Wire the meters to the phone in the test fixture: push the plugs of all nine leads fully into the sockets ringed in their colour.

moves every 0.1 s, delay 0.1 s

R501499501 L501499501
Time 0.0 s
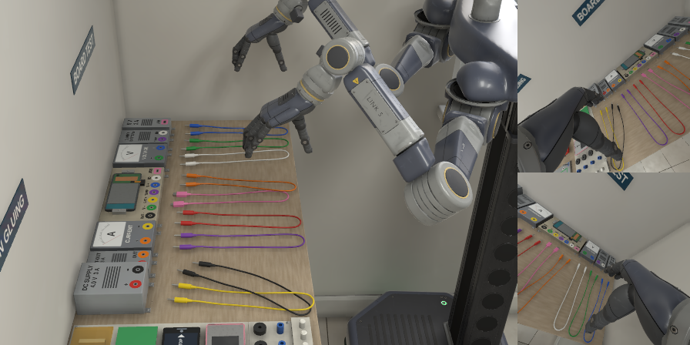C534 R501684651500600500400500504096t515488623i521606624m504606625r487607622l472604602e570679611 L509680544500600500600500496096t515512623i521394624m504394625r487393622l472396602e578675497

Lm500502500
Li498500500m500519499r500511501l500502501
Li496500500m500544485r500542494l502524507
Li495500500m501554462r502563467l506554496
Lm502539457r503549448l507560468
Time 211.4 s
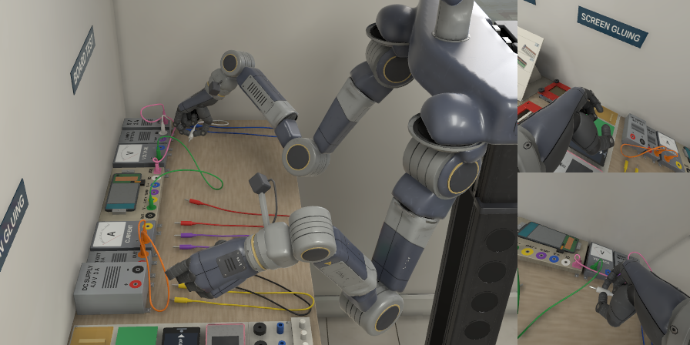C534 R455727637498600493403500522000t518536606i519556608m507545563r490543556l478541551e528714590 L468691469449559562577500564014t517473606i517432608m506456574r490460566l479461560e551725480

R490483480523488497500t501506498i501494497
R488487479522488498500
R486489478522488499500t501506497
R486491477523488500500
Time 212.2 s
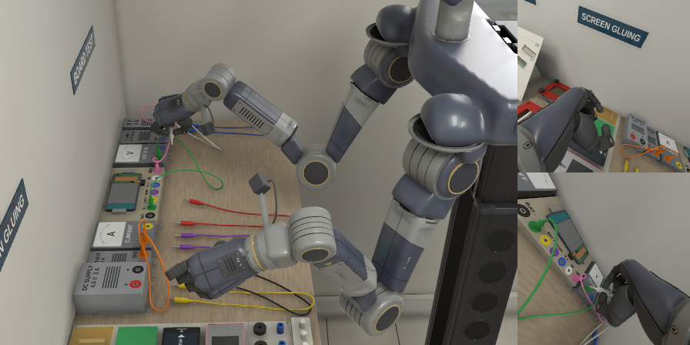C534 R444717622491584554401497488000t518536606i519556608m507545563r490543556l478542551e533718585 L468691469449559562577500564014t517473606i517432608m506456574r490460566l479461560e551725480

R487502482522488506500
R487510486521488507500
R488523494518490507500t501508496i501493496
R490533501515491506500t501506497i501494497
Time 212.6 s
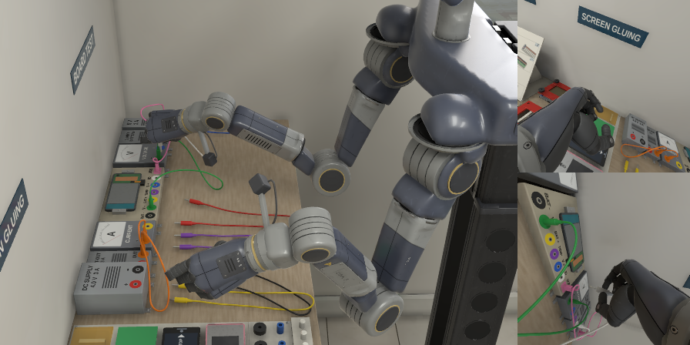C534 R437719615474561575405496470000t518536606i519556608m507545563r490543556l478542551e541722586 L468691469449559562577500564014t517473606i517432608m506456574r490460566l479461560e551725480

R493532503511493505500t501508496i501493496
R496524503508495504500t501506497i501494497
R498514503
R500507502502499501500
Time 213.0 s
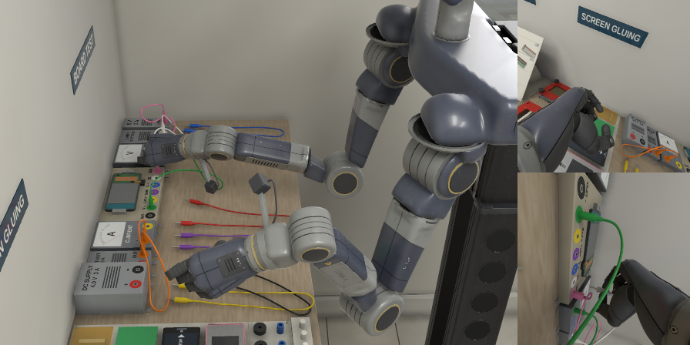C534 R433731617463547581408495461000t518536606i519556608m507545563r490543556l478542551e550726590 L468691469449559562577500564014t517473606i517432608m506456574r490460566l479461560e551725480

R500502501
hold
hold
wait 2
R501506502501500503500
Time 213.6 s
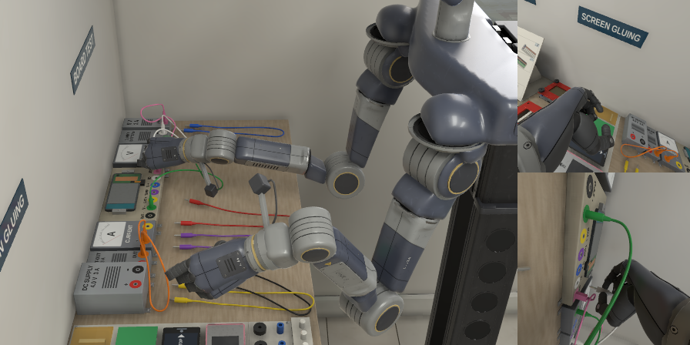C534 R433732617463546581408495460000t518536606i519556608m507545563r490543556l478542551e550726590 L468691469449559562577500564014t517473606i517432608m506456574r490460566l479461560e551725480

R501514503502501506500
R501514502502501506500t501507497i501494496
R500509501502500504500t501506497i501494497
R501506501
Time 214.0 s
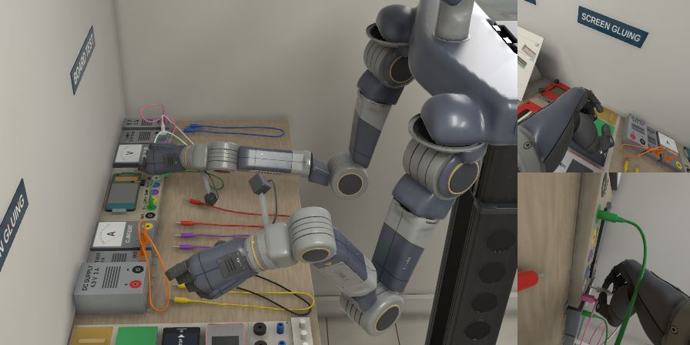C534 R433736618461542582408490461000t518536606i519556608m507545563r490543556l478542551e553727590 L468691469449559562577500564014t517473606i517432608m506456574r490460566l479461560e551725480

R502505501
R503503500
R503501499
R501501500
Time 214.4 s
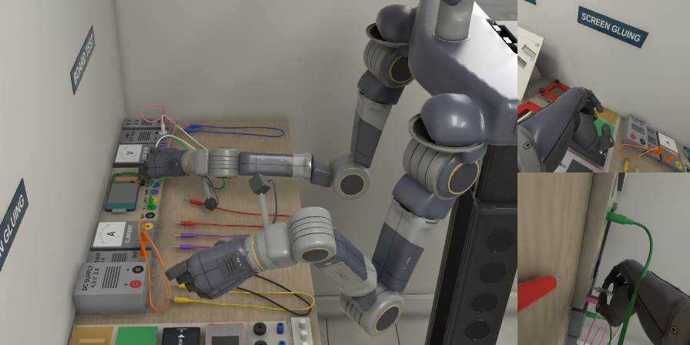C534 R433738618460540582409489461000t518536606i519556608m507545563r490543556l478542551e554728590 L468691469449559562577500564014t517473606i517432608m506456574r490460566l479461560e551725480

R498501502t501508497i502493496
R500502501t501507497
R503503500t501508496i501492495
R503504499t502509495i501491494
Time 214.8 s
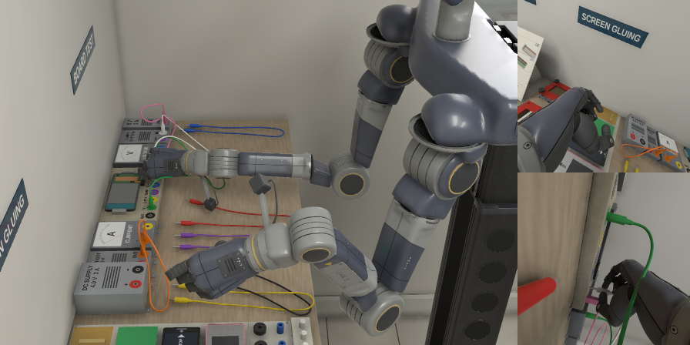C534 R433738617460540582409489461000t517536606i520556608m507545563r490543556l478542551e554727590 L468691469449559562577500564014t517473606i517432608m506456574r490460566l479461560e551725480

Rt503511495i502489494
R501503500t503512494i503488493
Rt503513493i502487491
R501503501
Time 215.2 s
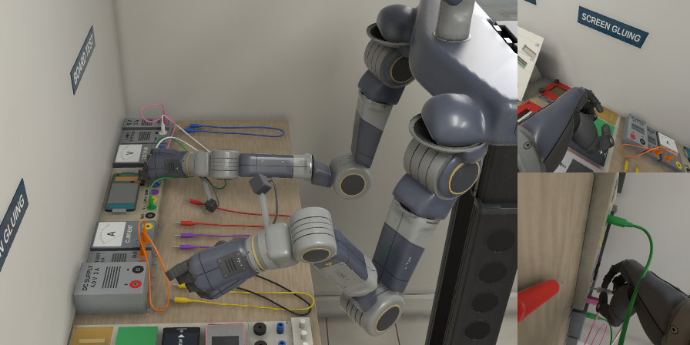C534 R433739617460540583409489461000t517536606i518556608m507545563r490543556l478542551e554728590 L468691468449559562577500564014t517473606i517432608m506456574r490460566l479461560e551725480

hold
R501502501
R501495501
R501489501
